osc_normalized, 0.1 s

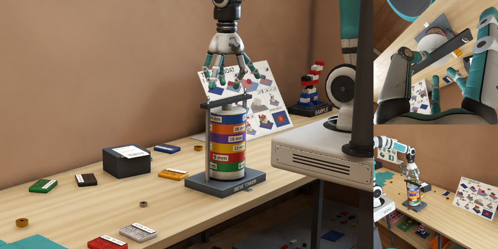R 474 -5 315, 0 0 -100, 100 -1 0, 54, tips 0 -36 147, 107 -35 134, 21 28 147, -20 28 146, -109 -35 132. Base. Camera -638 1409 646, 65 -72 -25, -74 -67 0

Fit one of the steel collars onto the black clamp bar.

[0.017, 0.103, 0.083, 0.000, 0.000, 0.000, 0.30, 0.000, 0.000, 0.000, 0.000, 0.000, 0.000, 0.000, 0.000, 0.000, 0.000, 0.000, 0.000, 0.000, 0.000, 0.000, 0.000, 0.000, 0.000]
